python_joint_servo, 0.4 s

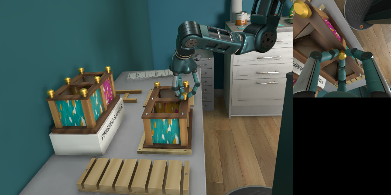R joints -86 8 101 -42 -107 -99, 176 329 155, 0 0 -100, -99 15 0, 18, tips 0 -18 151, 15 9 150, -15 8 151. Torso joints 833. Base. Camera -560 735 525, 86 -30 -40, -37 -92 -11
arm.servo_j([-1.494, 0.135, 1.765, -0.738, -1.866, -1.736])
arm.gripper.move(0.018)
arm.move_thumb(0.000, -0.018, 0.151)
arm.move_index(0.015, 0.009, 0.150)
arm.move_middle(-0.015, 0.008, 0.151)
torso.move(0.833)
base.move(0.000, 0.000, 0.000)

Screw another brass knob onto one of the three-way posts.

arm.servo_j([-1.490, 0.131, 1.787, -0.733, -1.850, -1.781])
arm.gripper.move(0.021)
arm.move_thumb(0.000, -0.019, 0.151)
arm.move_index(0.015, 0.009, 0.151)
arm.move_middle(-0.016, 0.009, 0.151)
